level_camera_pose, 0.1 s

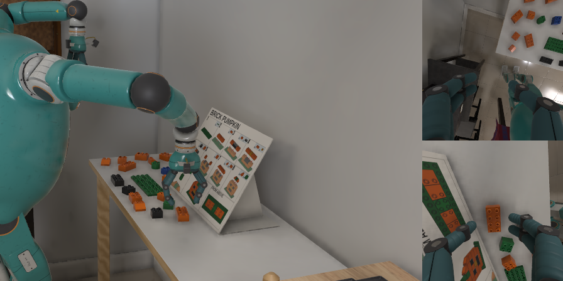R -54 619 1632, 0 100 1, -99 0 -17, 56, tips 0 -37 145, 12 36 146, -12 36 146. L -471 362 2172, -1 100 1, 57 1 -82, 55, tips 0 37 146, 12 -36 147, -12 -36 147. Base. Camera 681, 1 26 97, 100 -4 0
R486655658500600501401500483056t500500500i500500500m500500500 L382591793499600501557501418055t500500500i500500500m500500500 B500500500

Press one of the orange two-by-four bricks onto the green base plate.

R487657657500600501402500482056 L382590793500600501557501418056
